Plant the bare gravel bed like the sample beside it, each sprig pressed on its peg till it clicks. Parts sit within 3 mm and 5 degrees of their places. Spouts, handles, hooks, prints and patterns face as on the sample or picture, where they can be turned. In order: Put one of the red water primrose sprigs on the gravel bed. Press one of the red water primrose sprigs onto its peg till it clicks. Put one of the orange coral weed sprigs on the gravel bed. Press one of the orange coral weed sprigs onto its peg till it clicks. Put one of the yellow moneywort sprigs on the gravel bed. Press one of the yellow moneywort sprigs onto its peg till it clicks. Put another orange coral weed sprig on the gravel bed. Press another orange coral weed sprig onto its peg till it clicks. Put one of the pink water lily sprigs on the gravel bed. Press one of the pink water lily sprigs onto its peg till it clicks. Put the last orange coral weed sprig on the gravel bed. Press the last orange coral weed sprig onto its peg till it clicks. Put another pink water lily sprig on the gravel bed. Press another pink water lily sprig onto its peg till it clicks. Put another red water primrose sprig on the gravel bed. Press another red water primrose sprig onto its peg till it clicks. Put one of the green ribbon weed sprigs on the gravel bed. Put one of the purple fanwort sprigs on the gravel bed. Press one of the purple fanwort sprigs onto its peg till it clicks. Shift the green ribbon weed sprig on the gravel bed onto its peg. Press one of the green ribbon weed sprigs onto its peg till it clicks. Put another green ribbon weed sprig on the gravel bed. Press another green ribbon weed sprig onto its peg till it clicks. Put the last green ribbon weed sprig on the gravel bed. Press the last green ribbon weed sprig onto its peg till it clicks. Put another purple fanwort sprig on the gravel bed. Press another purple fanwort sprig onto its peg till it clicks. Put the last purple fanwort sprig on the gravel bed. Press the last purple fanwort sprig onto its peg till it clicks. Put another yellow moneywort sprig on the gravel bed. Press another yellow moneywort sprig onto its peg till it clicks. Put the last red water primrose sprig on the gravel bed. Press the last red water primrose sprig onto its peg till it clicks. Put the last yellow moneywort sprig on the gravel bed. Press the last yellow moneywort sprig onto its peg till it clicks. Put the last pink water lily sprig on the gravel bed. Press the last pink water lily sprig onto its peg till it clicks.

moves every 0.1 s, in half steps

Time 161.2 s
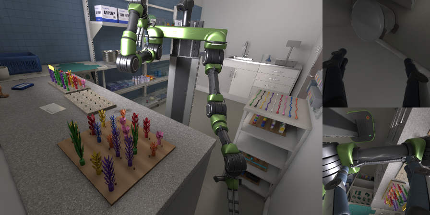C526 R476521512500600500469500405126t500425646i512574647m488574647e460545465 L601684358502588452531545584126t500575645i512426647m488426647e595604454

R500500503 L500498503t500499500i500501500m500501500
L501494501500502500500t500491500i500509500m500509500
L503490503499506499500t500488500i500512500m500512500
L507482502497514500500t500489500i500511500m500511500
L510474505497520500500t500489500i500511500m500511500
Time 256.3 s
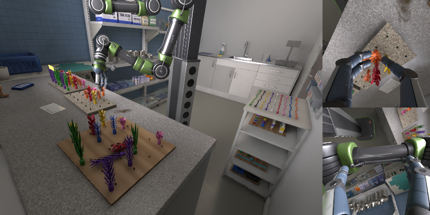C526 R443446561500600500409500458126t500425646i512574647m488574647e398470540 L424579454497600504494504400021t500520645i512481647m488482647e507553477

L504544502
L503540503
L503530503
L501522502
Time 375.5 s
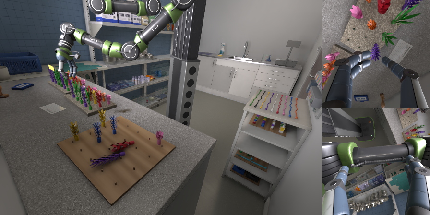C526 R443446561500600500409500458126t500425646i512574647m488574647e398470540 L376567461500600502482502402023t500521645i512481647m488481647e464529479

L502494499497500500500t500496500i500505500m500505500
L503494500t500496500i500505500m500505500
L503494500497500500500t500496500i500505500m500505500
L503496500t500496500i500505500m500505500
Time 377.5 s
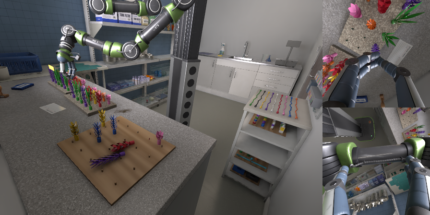C526 R443446561500600500409500458126t500425646i512574647m488574647e398470540 L376569461499600500482500402000t500505644i512498645m488498645e464529479

L506472498t500517502i500485501m500485501
L511450491t500520502i500479502m500479502
L527434470500496500500i500482502m500482502
L547434446500492500500
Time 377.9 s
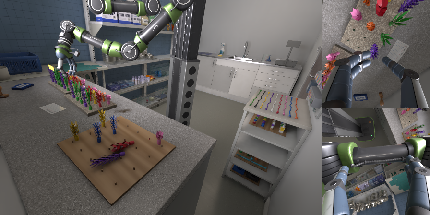C526 R442446561500600500409500458126t500425646i512574647m488574647e398470540 L377562459500600500483500401028t500524645i512478647m488478647e464529479

L567456417500488497500t500503500i500495500m500495500
L577480398502484496500
L583502386501482494500
L584514382501480494500
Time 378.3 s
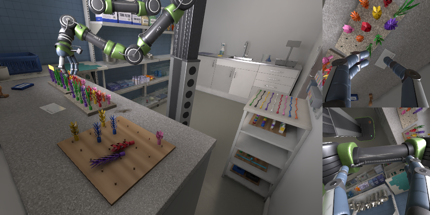C526 R443446561500600500409500458126t500425646i512574647m488574647e398470540 L389559443502600501491501400033t500526645i512475647m488476647e469533472

L587518382501476494500
L589520384501474494500t500503500i500497500m500497500
L589520384501474494500
L589520384501472494500
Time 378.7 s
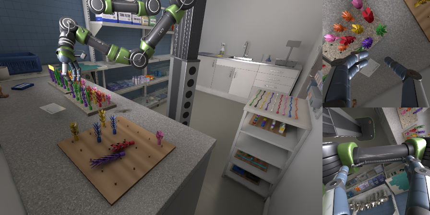C526 R443446561500600500409500458126t500425646i512574647m488574647e398470540 L402562425504600502505502400038t500528645i512473647m488473647e476537465

L589520384501472494500
L589522384501472494500
L587520382501470494500
L587520382502470493500
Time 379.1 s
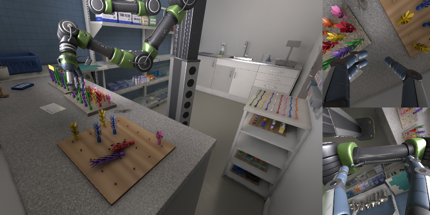C526 R443446561500600500409500458126t500425646i512574647m488574647e398470540 L416565406507600504521502402039t500528645i512473647m488473647e481539457

L589520384502470493500
L587520385502470493500
L587520385501470494500
L587520385501470494500
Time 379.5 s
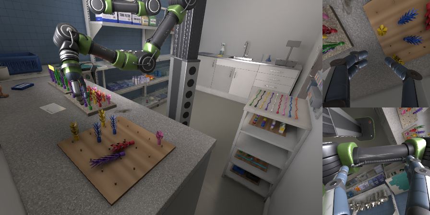C526 R443446561500600500409500458126t500425646i512574647m488574647e398470540 L429569388509599507537503407039t500528645i512473647m488473647e485539449

L589520384499470493500
L587520382499472493500
L587520385501472494500
L587520385501474494500
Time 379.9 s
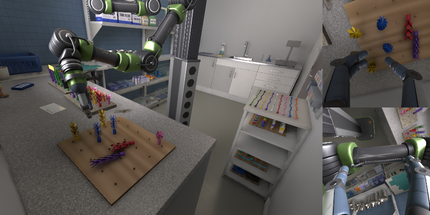C526 R443446561500600500409500458126t500425646i512574647m488574647e398470540 L443572369512599509551502414039t500528645i512473647m488473647e488536440

L587520385499476496500
L587520385499478496500
L585520389499480496500
L580518393500482497500
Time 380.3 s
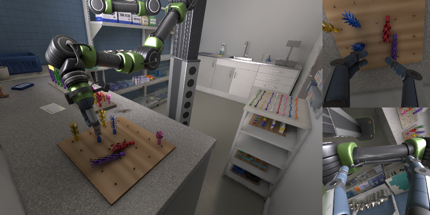C526 R443446561500600500409500458126t500425646i512574647m488574647e398470540 L456576351513599511561501421039t500528645i512473647m488473647e490530429

L573524407500484497500
L562532421499488498500
L544540449
L526544471
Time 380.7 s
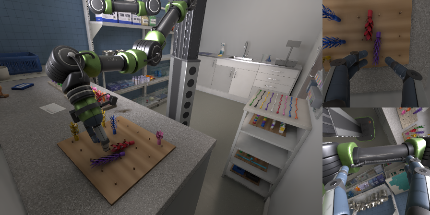C526 R443446561500600500409500458126t500425646i512574647m488574647e398470540 L465582338513598512566501425039t500528645i512473647m488473647e492523419

L512538490
L504528499
L501516502
hold
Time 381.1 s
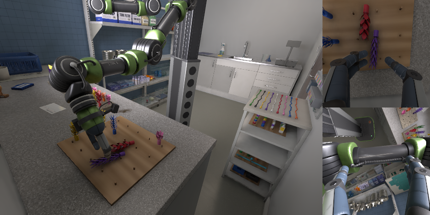C526 R443446561500600500409500458126t500425646i512574647m488574647e398470540 L466586337513598512566500425039t500528645i512473647m488473647e492522418

hold
L503500503
hold
hold
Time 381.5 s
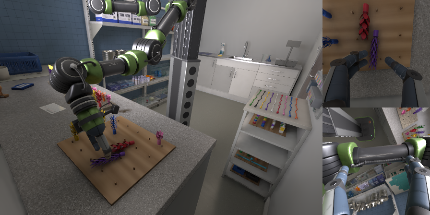C526 R443446561500600500409500458126t500425646i512574647m488574647e398470540 L466587337513598512566500425039t500528645i512473647m488473647e492522418

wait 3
L499496506
hold
L498496507
L499496506
